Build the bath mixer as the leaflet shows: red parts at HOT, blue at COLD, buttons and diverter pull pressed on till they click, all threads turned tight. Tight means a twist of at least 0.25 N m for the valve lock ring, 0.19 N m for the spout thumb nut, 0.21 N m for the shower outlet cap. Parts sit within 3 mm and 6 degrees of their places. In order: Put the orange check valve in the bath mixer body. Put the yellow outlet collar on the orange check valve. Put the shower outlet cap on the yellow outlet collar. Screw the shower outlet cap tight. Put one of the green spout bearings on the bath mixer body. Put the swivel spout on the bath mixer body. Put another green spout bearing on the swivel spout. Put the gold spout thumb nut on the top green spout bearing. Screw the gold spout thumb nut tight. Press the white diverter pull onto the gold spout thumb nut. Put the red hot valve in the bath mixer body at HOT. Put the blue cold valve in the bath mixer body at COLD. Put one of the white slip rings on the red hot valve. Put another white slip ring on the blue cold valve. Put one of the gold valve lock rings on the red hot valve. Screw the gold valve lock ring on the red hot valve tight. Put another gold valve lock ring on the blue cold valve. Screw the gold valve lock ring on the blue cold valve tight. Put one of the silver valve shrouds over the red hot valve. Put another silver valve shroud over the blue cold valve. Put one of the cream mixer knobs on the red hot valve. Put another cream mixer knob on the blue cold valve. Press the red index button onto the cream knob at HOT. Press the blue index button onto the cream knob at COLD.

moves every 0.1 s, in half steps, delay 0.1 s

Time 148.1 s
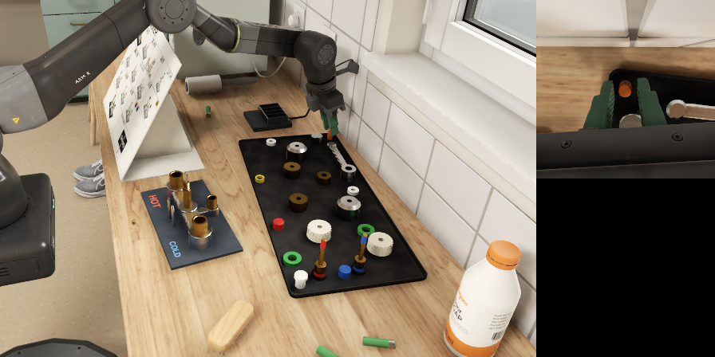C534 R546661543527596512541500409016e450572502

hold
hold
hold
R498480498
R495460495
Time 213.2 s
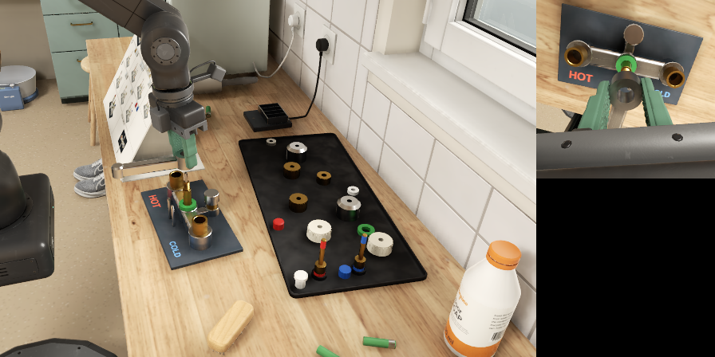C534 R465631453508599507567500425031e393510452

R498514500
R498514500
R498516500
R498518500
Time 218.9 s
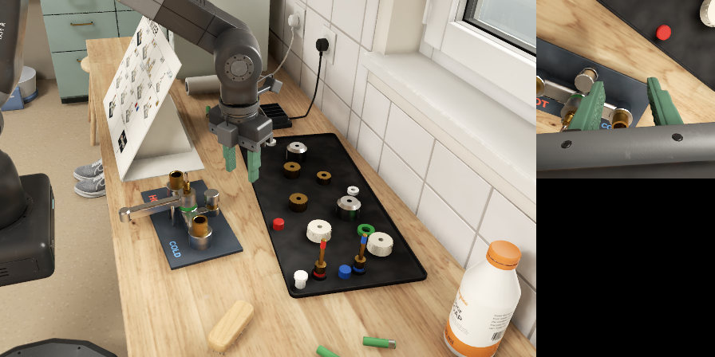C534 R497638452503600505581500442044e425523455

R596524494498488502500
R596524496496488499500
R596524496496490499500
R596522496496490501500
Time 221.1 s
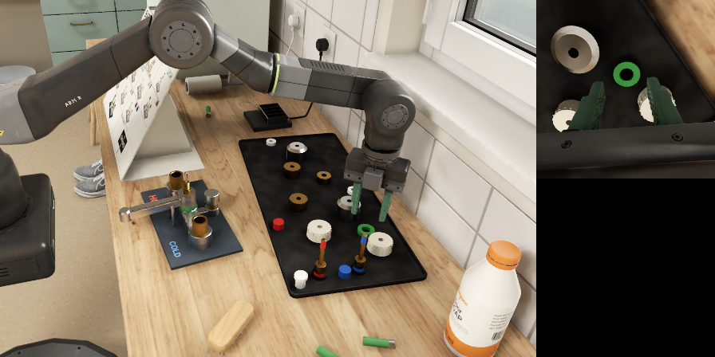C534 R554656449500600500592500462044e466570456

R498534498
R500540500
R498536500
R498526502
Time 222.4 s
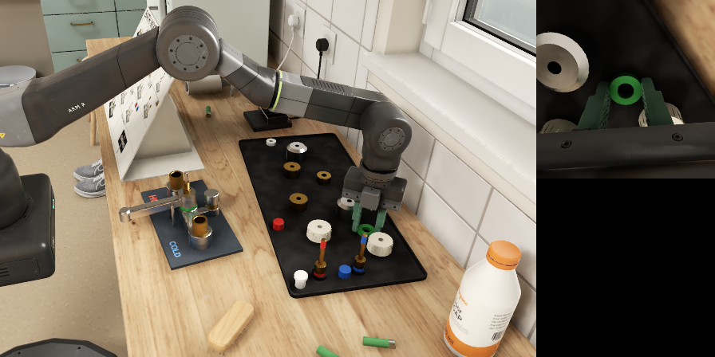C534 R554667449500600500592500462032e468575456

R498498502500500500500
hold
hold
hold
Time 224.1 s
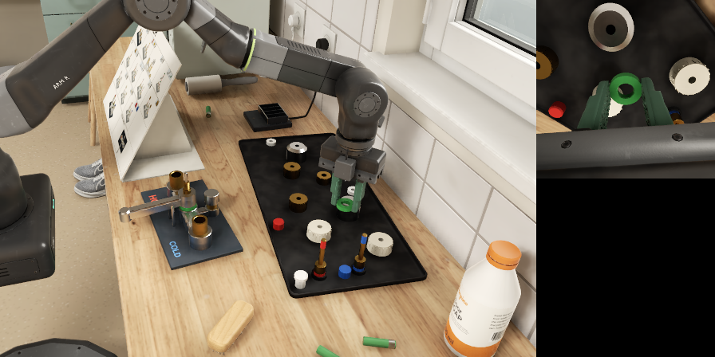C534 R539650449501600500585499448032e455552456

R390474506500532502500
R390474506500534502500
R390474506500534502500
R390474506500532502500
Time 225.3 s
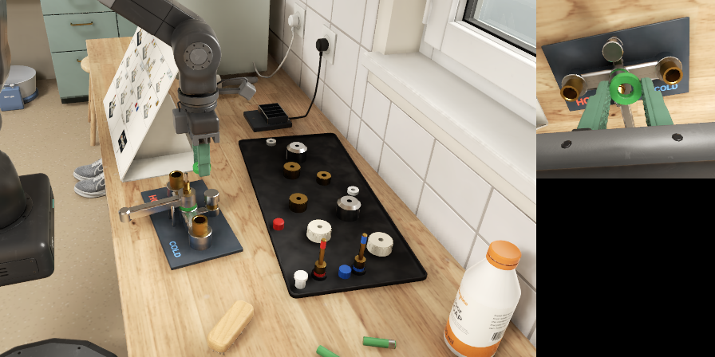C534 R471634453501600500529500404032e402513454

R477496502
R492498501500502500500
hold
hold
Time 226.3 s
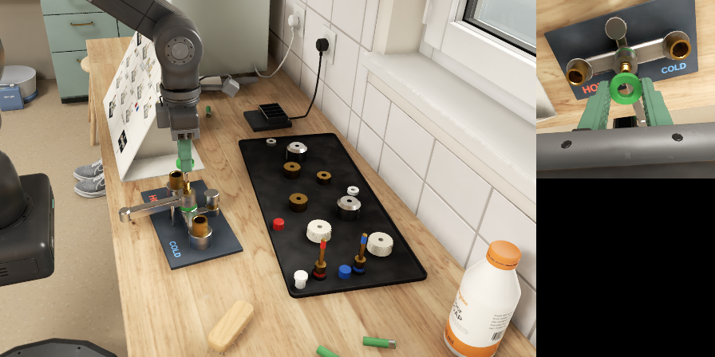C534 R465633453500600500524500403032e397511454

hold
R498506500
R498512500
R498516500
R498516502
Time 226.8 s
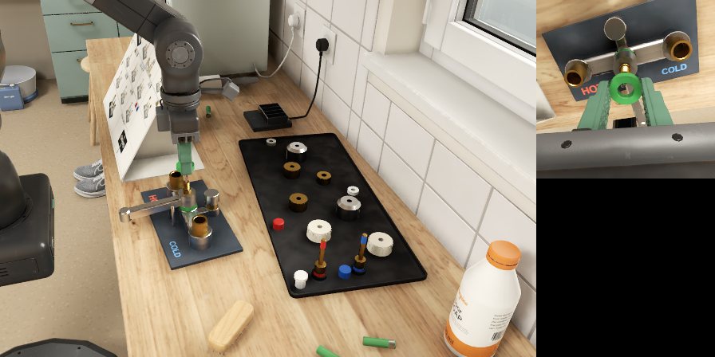C534 R465635453500600500524500403032e398512454

R498516502
R498518500
R500526500
R500534500
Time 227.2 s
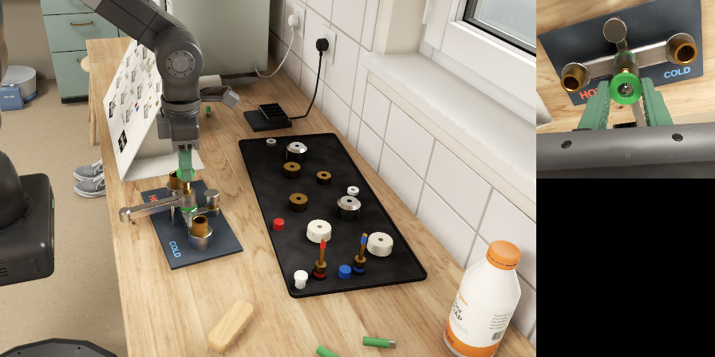C534 R465639453500600500524500403032e401513455

R498538500
R498536500
R498526500
R498516500
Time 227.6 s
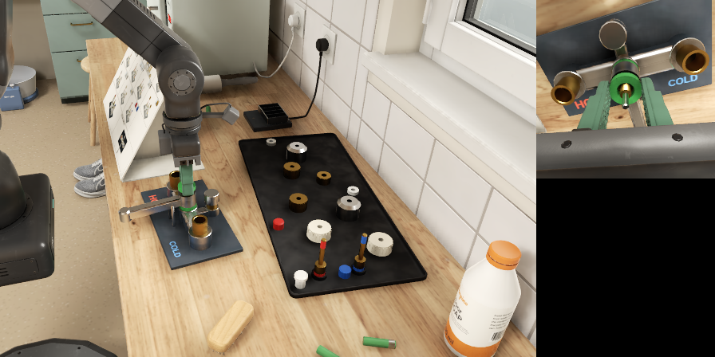C534 R465647453500600500524500403032e408515456

hold
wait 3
R498500500500500500512
hold
hold
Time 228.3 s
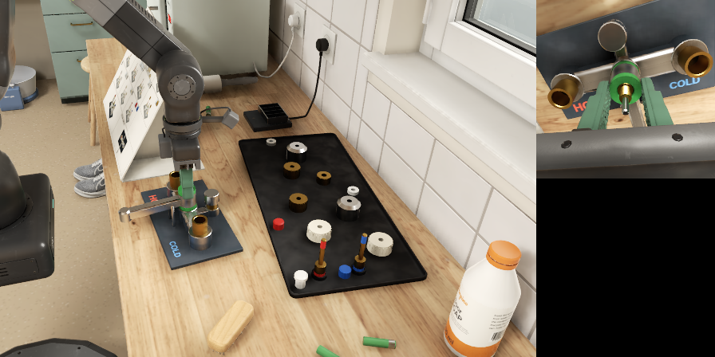C534 R465649453500600500524500403032e410516457

hold
hold
hold
R500490500
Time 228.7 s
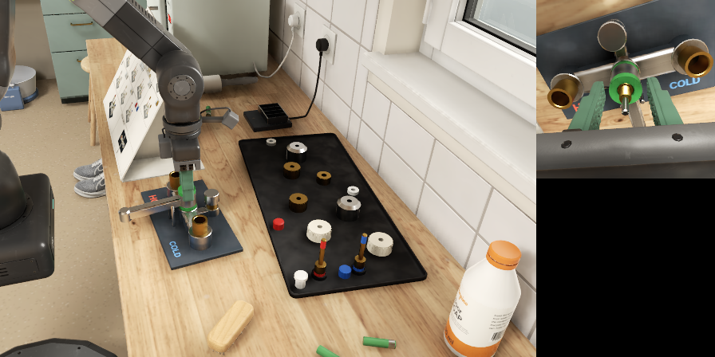C534 R465649453500600500524500403044e410516457

R504472503
R518462511500492500500
R544466526500480500500
R570484540500472500497
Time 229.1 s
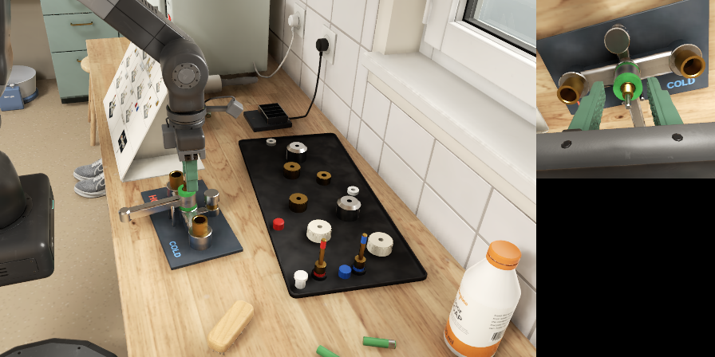C534 R468643455500600500528500404044e407515456

R587502549500466500500
R593514552500462500500
R595518552500462500500
R593518552500462498500
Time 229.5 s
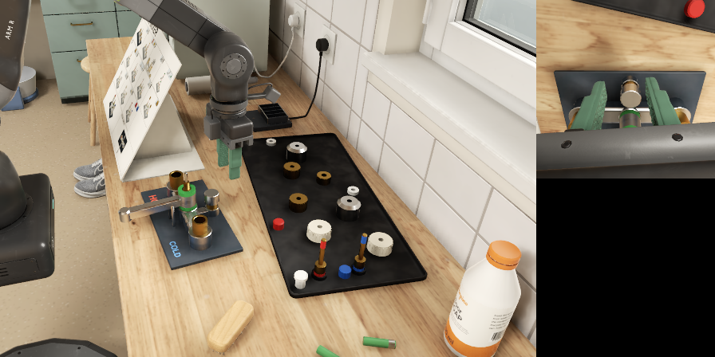C534 R487644465499600500552500415041e418520461

R593518552500462498500
R593518552500462498500
R593518552502462498500
R593518552502462498500
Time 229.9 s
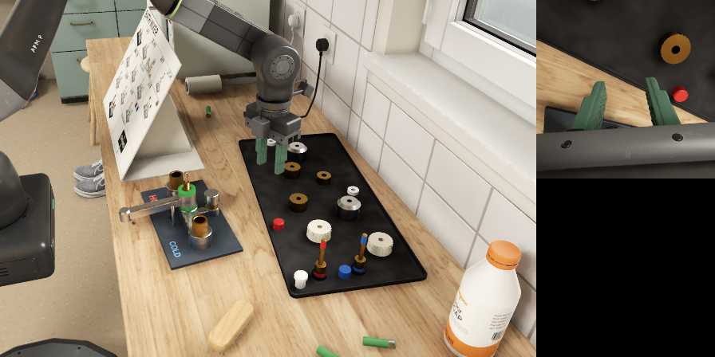C534 R508648477500600499574500433041e433532469

R593518552500462500500
R587516549500464500500
R578514543500468498500
R562512532500474498500
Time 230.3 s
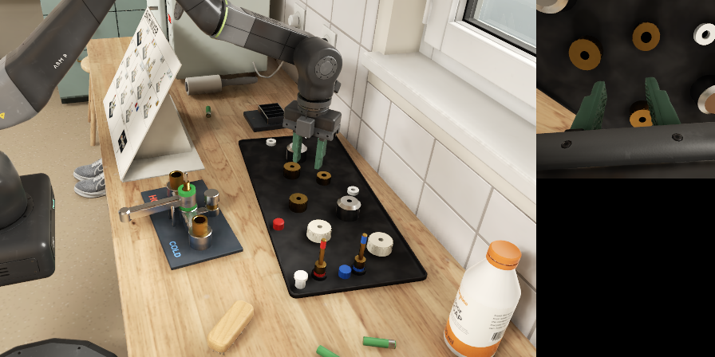C534 R528652488499600500590501456041e447547475

R543508523500482498500
R526504514502490498500
R511500508
hold
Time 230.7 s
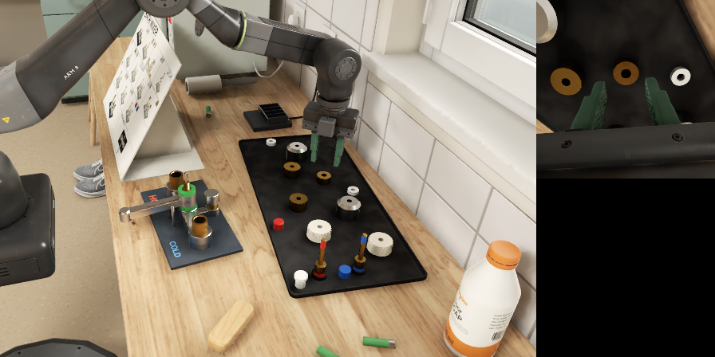C534 R537654493500600500595500467041e453557479

hold
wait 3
R496498497
hold
hold
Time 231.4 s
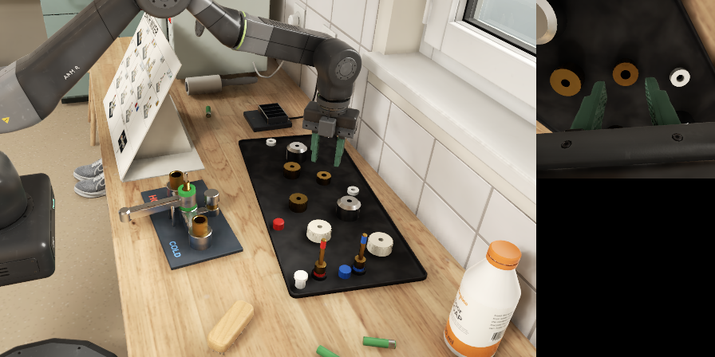C534 R537654493500600500594500467041e453557479

hold
R498516500
R498536500
R498548500
R498548500
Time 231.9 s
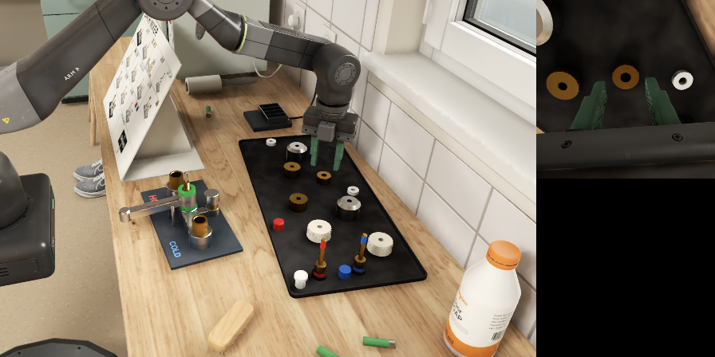C534 R537658493500600500594500467041e454558479

R498536500
R498518500
R498506500
hold
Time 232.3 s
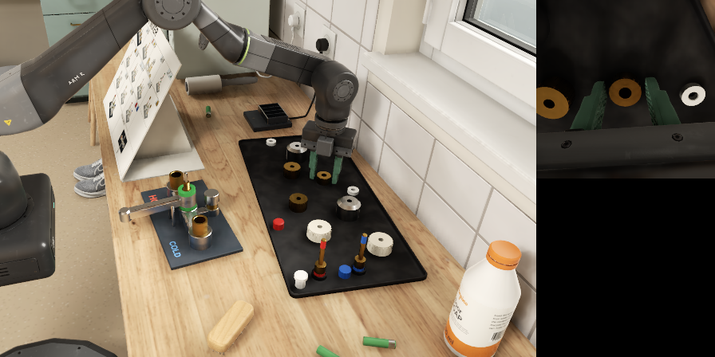C534 R537666493500600500594500467041e456562480

hold
R498498500498498500460
hold
R498498500500500500500
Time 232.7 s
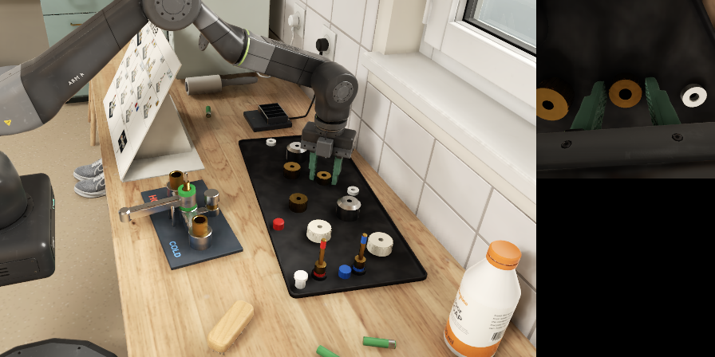C534 R537666493500600499595500468041e456562480

hold
hold
hold
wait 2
R496480499
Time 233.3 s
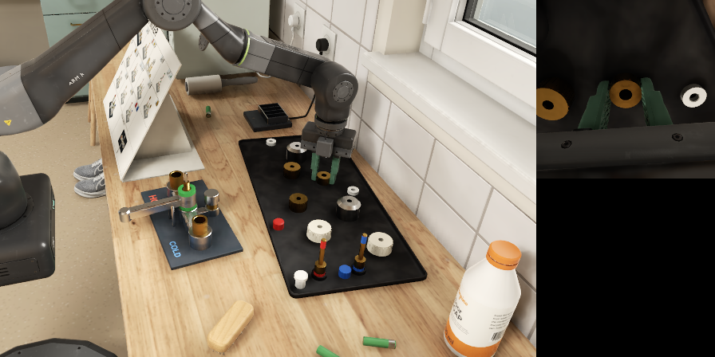C534 R537666493500600500595500468031e456562480

R494462497500498500500
R482444489500486500500
R463436480500474500500
R440436468500458500500
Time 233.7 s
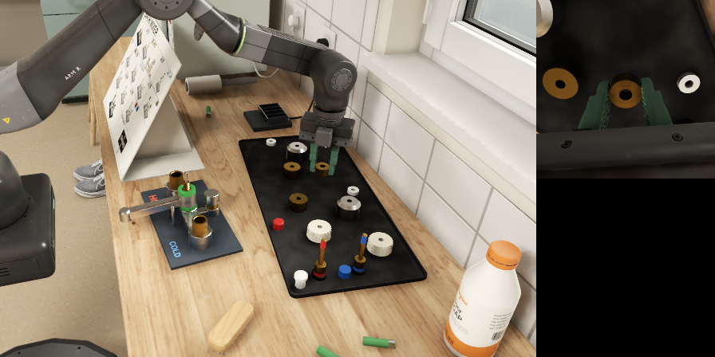C534 R533656490500600500597500478031e451554478

R426446459500446500500
R416460454500440500500
R412468453500436500500
R411472451500434502500
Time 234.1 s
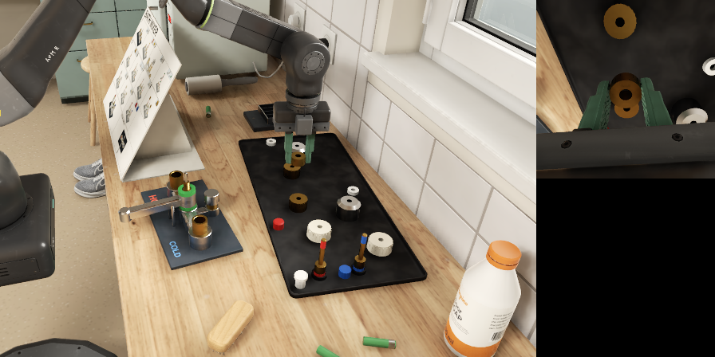C534 R518647482501600500599499515031e442540473

R411474451500434502500
R410474453500434500500
R409474452500434500500
R409474451500434500500
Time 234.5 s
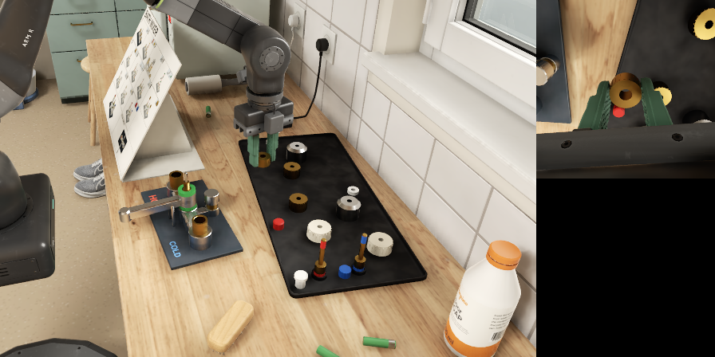C534 R499642472501600500579499561031e428527466

R411474451498434500500
R411474451498434502500
R412474453500434502500
R420476456500440502500
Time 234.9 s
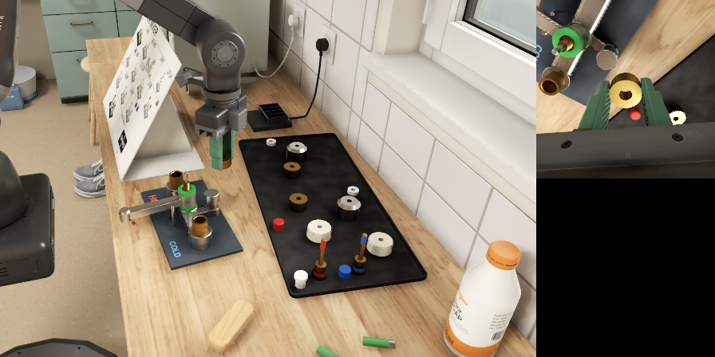C534 R479637461500600500540500592031e412517459

R431480462500450500500
R448486473500462500500
R462490482500472500500
R481494491
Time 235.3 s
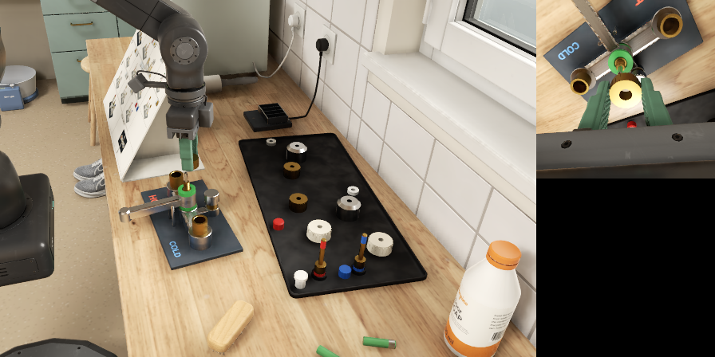C534 R466633454501600500506500600031e399512454

R494496497500496502500
hold
hold
R498500500
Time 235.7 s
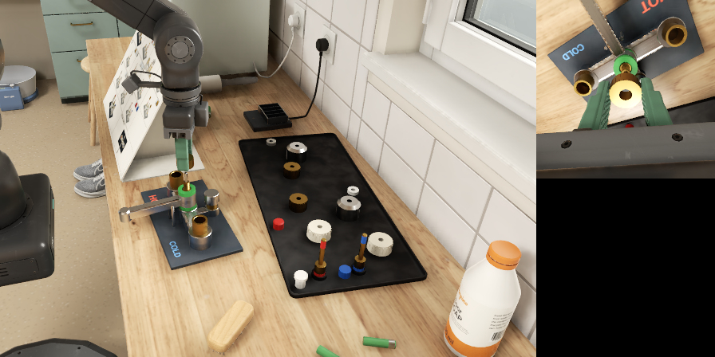C534 R465633453500600500502500600031e397511453

hold
hold
R498500500
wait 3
R498504500
R498512500
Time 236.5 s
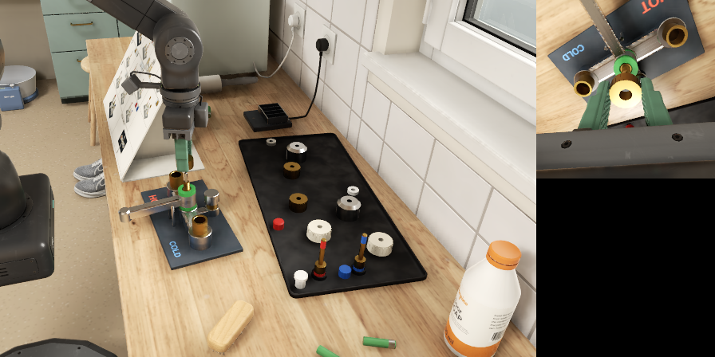C534 R465633453500600500502500600031e397511453

R498516500
R500514502
R500514502
R498518500
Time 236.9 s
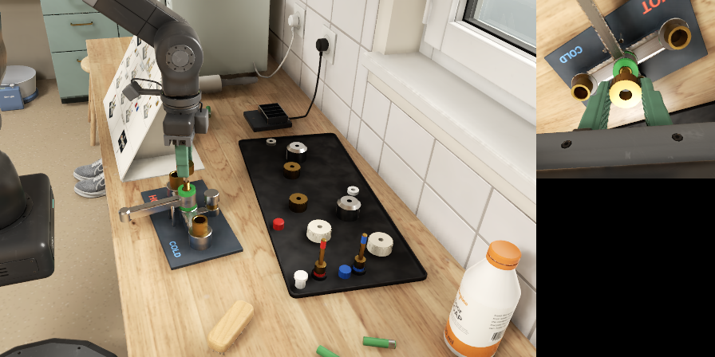C534 R465636453500600500502500600031e399512454

R498522500
R498524500
R498524500
R498524500
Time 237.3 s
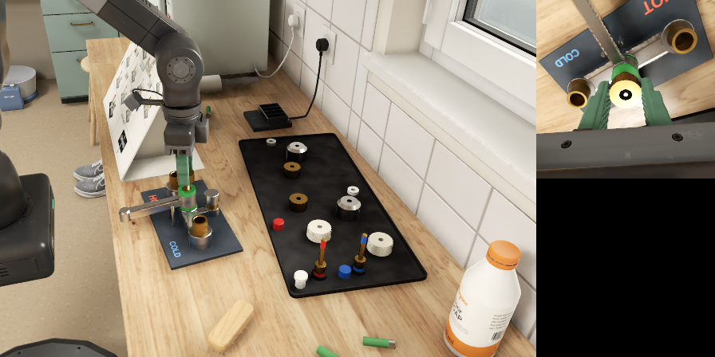C534 R465642453500600500502500600031e404514455

R498518500
R498512500
hold
hold
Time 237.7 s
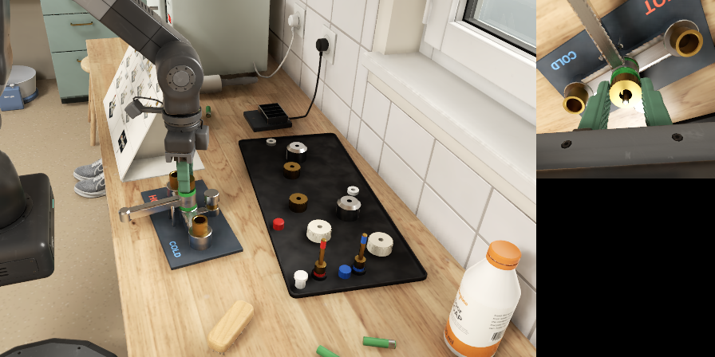C534 R465645453500600500502500600031e406514456

R498506500500546500500
R498506500500592500500
R498506500500610500500
R498506500500612500500
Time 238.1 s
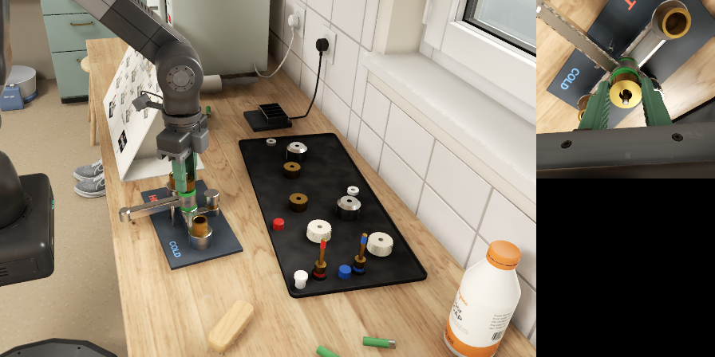C534 R465645453500600500544500590031e406514456

R498506500500612500500
R498506500500612500500
R496504499500610500500
R496504499500610500500
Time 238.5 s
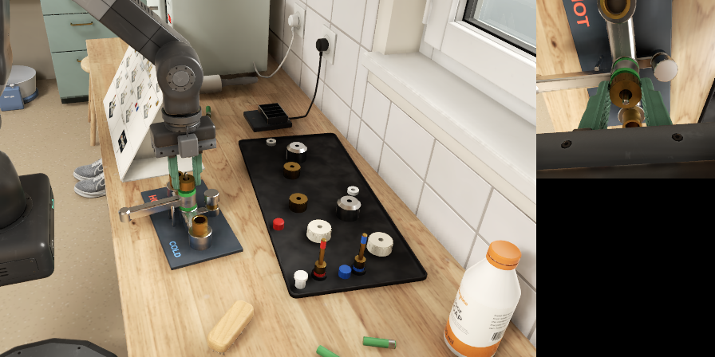C534 R465645453500600500596500528031e406514456

R496504497500612500500
R496504497500612500500
R496504499500612500500
R496504499500612500500
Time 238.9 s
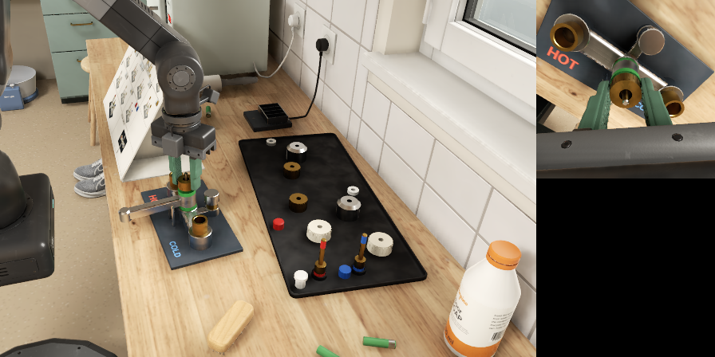C534 R465645453500600500580500439031e406514456

R496504499500612500500
R496504499500612500500
R496504499500612500500
R496504499502612500500
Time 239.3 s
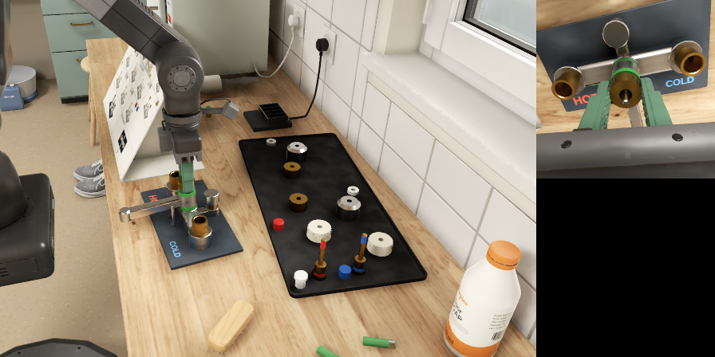C534 R465645453500600500519500402031e406514456

R496504499502610500500
R496504499500610500500
R496504499500612500500
R496504499500612500500
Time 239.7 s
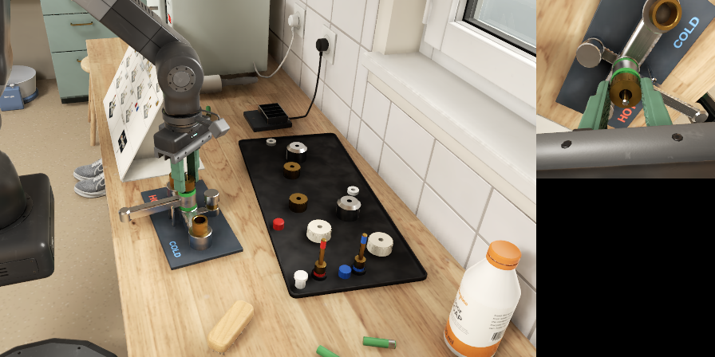C534 R465645453500600500441500419031e406514456

R496504499502612500500
R496504499502612500500
R496502499500612500500
R496502499500612500500
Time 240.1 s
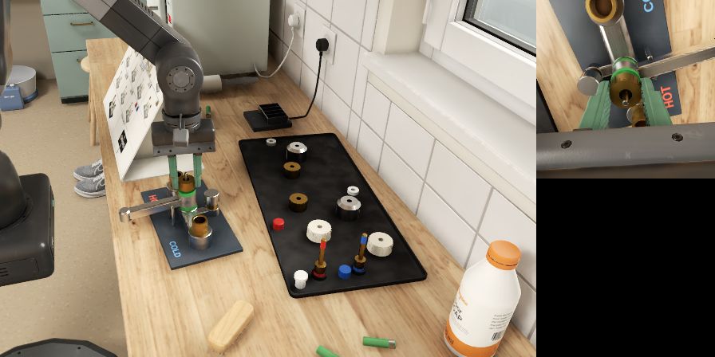C534 R465645453500600500401500490031e406514456

R496502499500612500500
R496502499500612500500
R498502500500610500500
R498502500500604500510
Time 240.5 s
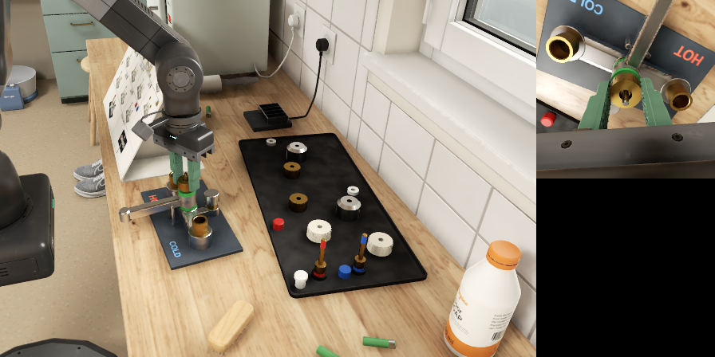C534 R465645453500600500432500574031e406514456

R498502500500566500500
R498502500500524500500
hold
R498502500
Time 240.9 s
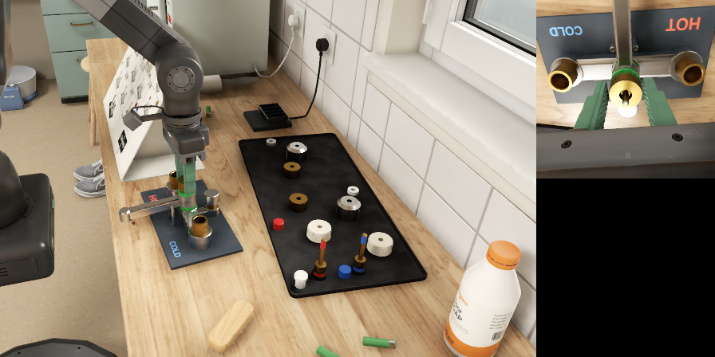C534 R465645453500600500457500590041e407515456

hold
R498500500500492500500
R498498500500456500500
R498498500500418500500
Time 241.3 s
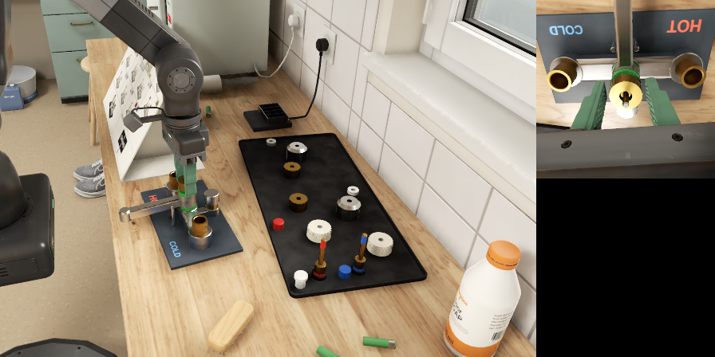C534 R465646453500600500451500587041e407515456

R498498500500400500500
R498500500500396500500
R498500500500396500500
R498500500500396500500
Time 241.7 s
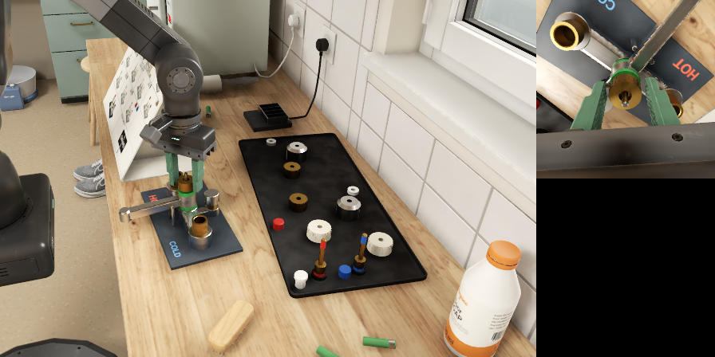C534 R465645453500600500405500530041e407515456

R498500502500396500500
R498498502500396500500
R498498500500396500500
R498500500500396500500
